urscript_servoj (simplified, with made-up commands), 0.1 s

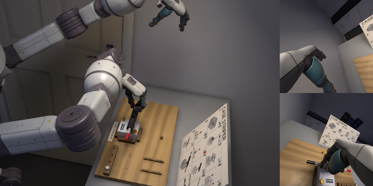R joints 146 20 -100 98 73 -100 114, 784 26 163, 4 0 -100, 78 -63 3, 1, tips 20 47 153, 32 61 152, 9 74 156. L joints 149 12 -67 37 53 -105 9, 939 195 477, -16 34 -93, -99 -4 16, 119, tips 21 14 152, 30 -130 154, 6 -130 154. Torso joints 294. Base. Camera 548 -1090 1157, 17 76 -63, 98 -17 6
right: servoj([2.5517, 0.3406, -1.7431, 1.7078, 1.2772, -1.7423, 1.9828])
right: rq_move(254)
right: set_thumb([0.020, 0.047, 0.153])
right: set_index([0.032, 0.061, 0.152])
right: set_middle([0.009, 0.074, 0.156])
left: servoj([2.6063, 0.2032, -1.1614, 0.6528, 0.9189, -1.8371, 0.1599])
left: rq_move(0)
left: set_thumb([0.021, 0.014, 0.152])
left: set_index([0.030, -0.130, 0.154])
left: set_middle([0.006, -0.130, 0.154])
set_torso([0.294])
set_base([0.000, 0.000, 0.0000])

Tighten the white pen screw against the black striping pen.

right: servoj([2.6114, 0.2268, -1.8424, 1.5640, 1.4737, -1.8620, 2.2767])
right: rq_move(255)
right: set_thumb([0.025, 0.059, 0.149])
right: set_index([0.033, 0.064, 0.153])
right: set_middle([0.008, 0.061, 0.151])
left: servoj([2.6071, 0.2045, -1.1609, 0.6571, 0.9190, -1.8390, 0.1619])
left: set_thumb([0.021, 0.013, 0.152])
set_base([0.000, 0.000, -0.0001])
